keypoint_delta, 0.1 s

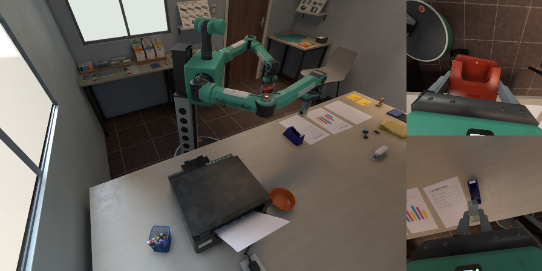R 623 670 989, 0 100 1, -93 0 -38, 23. L 521 770 1419, 1 100 -1, 95 0 32, 101. Base. Camera 927, -1 67 75, 100 2 0

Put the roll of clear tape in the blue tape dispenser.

R499548499479500491522500508 L500499500491500496509500502 B500500500
